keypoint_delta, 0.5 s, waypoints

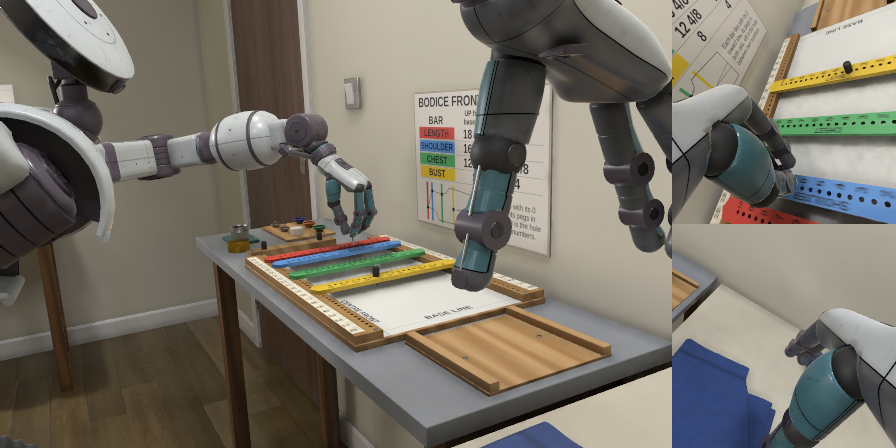R 140 94 348, 0 100 0, 93 0 36, 119, tips 21 -14 152, 30 130 154, 6 130 155. L 16 285 1315, 0 100 1, -87 0 50, 3, tips 21 -45 153, 30 -69 154, 5 -69 154. Camera 363, -1 20 98, 100 6 0

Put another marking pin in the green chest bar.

R500500500501501500501501500t500500500i500500500 L565506433505500499497500503t500493498i500505498m501503499
